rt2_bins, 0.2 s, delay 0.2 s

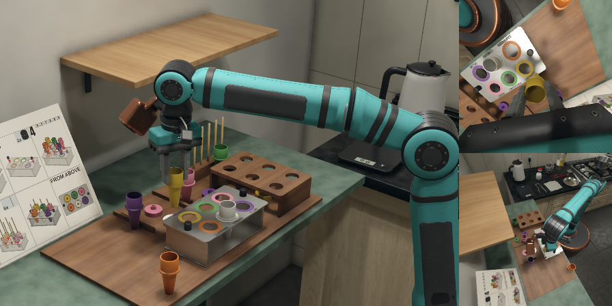R 521 457 1083, 0 0 -100, 5 100 0, 36. Camera -777 1282 1885, 72 -54 -43, -58 -81 4

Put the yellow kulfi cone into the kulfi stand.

0 125 120 121 128 128 128 182
